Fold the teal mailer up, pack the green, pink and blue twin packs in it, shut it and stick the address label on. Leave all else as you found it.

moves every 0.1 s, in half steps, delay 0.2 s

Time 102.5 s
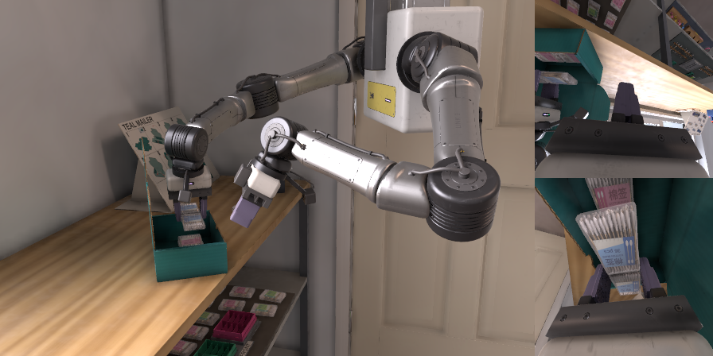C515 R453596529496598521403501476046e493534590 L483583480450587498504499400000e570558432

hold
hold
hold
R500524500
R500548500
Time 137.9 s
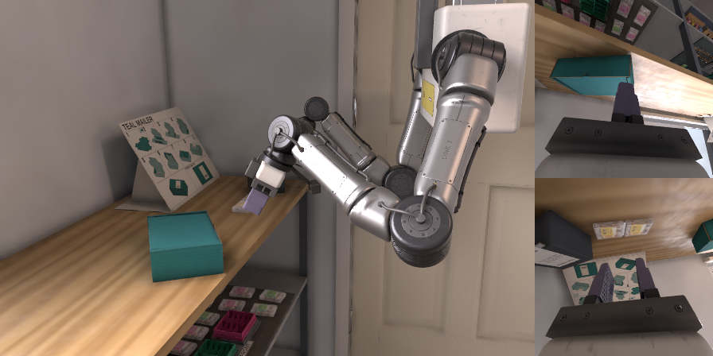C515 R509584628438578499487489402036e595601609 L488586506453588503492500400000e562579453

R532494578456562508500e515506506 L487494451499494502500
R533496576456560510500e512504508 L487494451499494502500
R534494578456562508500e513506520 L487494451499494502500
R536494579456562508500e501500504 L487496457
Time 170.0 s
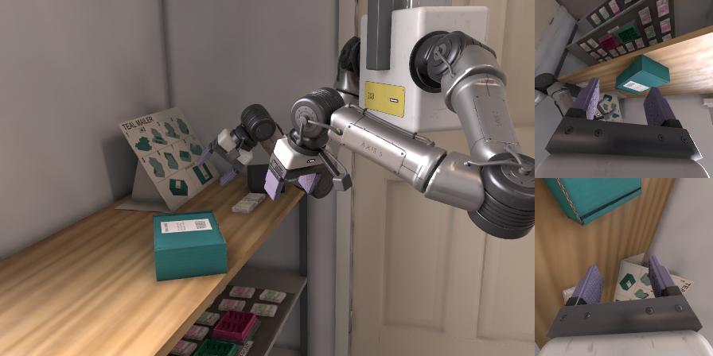C515 R460581572430571507429432483070e533599619 L507569486473587542415500447070e587557430

done
